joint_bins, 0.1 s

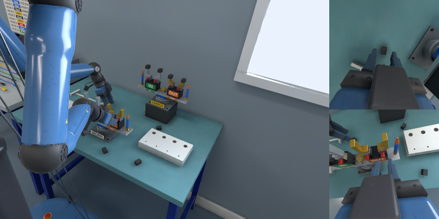R joints -30 -41 124 -30 -45 44, 324 -166 148, 71 0 -70, 1 -100 0, 23. L joints -14 16 66 19 -71 -61, 542 26 59, 12 -35 -93, -95 -32 0, 41. Torso joints 837. Base. Camera -326 -715 779, 77 34 -55, 46 -88 10

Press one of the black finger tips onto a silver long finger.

128 128 128 128 128 127 64 128 129 123 128 131 128 112 128 128 128 128
